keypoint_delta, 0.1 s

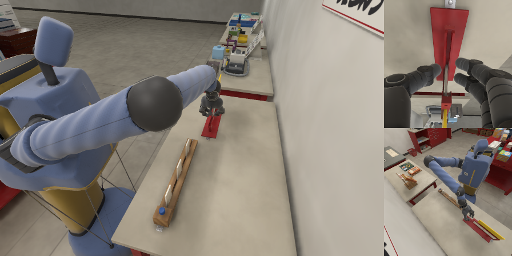R 126 628 930, 10 86 49, -97 -2 24, 23, tips 0 -24 177, 15 22 178, -15 22 178. Camera 1611, 1 62 78, 100 -2 0

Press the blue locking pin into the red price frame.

R480493451506500498498500501t500500500i500500500
